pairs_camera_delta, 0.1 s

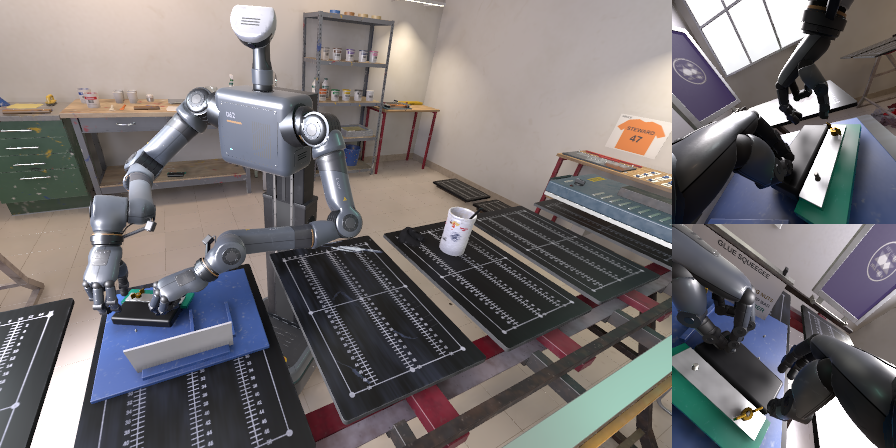R -539 187 771, -9 86 51, 13 52 -85, 40, tips 17 18 124, 26 75 125, 6 75 124, -13 41 66. L -435 208 785, -49 76 42, 62 -4 79, 0, tips 16 -41 122, 24 -52 125, 6 -50 123, -13 -41 61. Base. Camera 648, 8 -86 -50

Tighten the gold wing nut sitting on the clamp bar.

R: position x=-1 y=+0 z=-1 rotation rx=-0.1 ry=+0.0 rz=+0.0 grip=-1 thumb thumb_x=+0 thumb_y=+0 thumb_z=+0 index index_x=+0 index_y=+0 index_z=-1 middle middle_x=+0 middle_y=+0 middle_z=+0 ring ring_x=+0 ring_y=+0 ring_z=+0 | L: position x=+0 y=+7 z=+5 rotation rx=+0.7 ry=+0.3 rz=-0.3 grip=+1 thumb thumb_x=+0 thumb_y=-1 thumb_z=+0 index index_x=+0 index_y=+1 index_z=+0 middle middle_x=+0 middle_y=-2 middle_z=+2 ring ring_x=+0 ring_y=+0 ring_z=+0
